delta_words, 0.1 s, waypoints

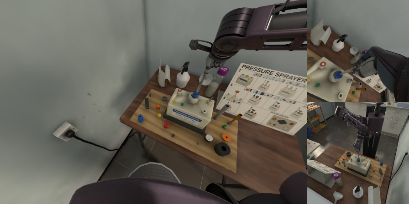R 213 269 350, 2 100 0, 48 -1 88, 0, tips 13 29 104, 13 48 105, 5 37 54, -8 35 48, -18 34 44. Base. Camera 606, 0 80 60, 100 0 0

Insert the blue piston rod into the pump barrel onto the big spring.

R left 1 down 8 away 1 tipleft 1 close 1t501507498i501493498m500500501r500500500l500500501 B500500500
